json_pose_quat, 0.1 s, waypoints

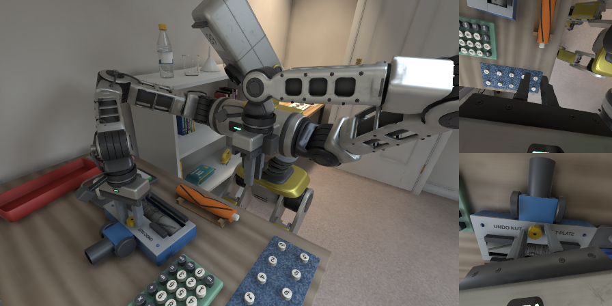R 437 -113 57, 0 1 -100, 31 -95 -1, 36. L 248 119 190, 0 0 -100, -100 2 0, 22. Base. Camera 635 340 483, -71 -53 -47, -61 79 3
{"right": {"position": [0.437, -0.113, 0.057], "rotation": [0.003, -0.987, -0.158, -0.001], "gripper": 0.036}, "left": {"position": [0.248, 0.119, 0.190], "rotation": [0.000, 0.698, -0.716, 0.002], "gripper": 0.022}, "base": [0.000, 0.000, 0.000]}

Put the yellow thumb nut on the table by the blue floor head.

{"right": {"position": [0.437, -0.113, 0.058], "rotation": [0.002, -0.993, -0.114, -0.003]}, "left": {"position": [0.248, 0.120, 0.190]}}
